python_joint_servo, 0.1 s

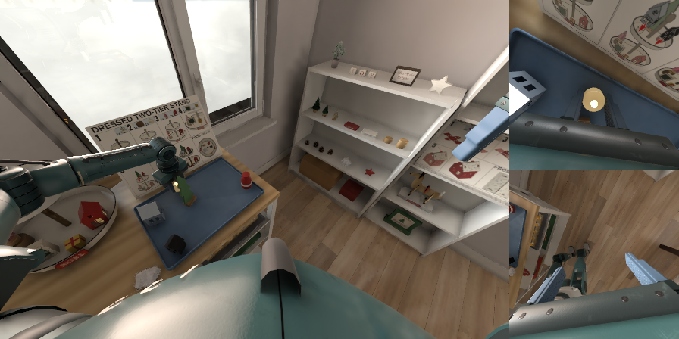R joints 129 73 -93 115 -63 115 -132, 328 -332 424, 0 0 -100, 0 -100 0, 110. L joints 65 53 -85 82 66 -74 99, 506 367 41, 8 15 -99, 91 -41 1, 35. Torso joints 470. Base. Head 6 46. Camera 110 8 580, 69 7 -72, 11 -99 0
right.servo_j([2.259, 1.270, -1.627, 2.008, -1.101, 2.014, -2.301])
right.gripper.move(0.110)
left.servo_j([1.127, 0.922, -1.486, 1.432, 1.160, -1.283, 1.735])
left.gripper.move(0.035)
torso.move(0.470)
base.move(0.000, 0.000, 0.000)
head.move(0.105, 0.800)

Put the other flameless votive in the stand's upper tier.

right.servo_j([2.259, 1.271, -1.627, 2.010, -1.101, 2.014, -2.300])
left.servo_j([1.162, 0.987, -1.466, 1.515, 1.182, -1.327, 1.675])
left.gripper.move(0.026)
head.move(0.105, 0.797)
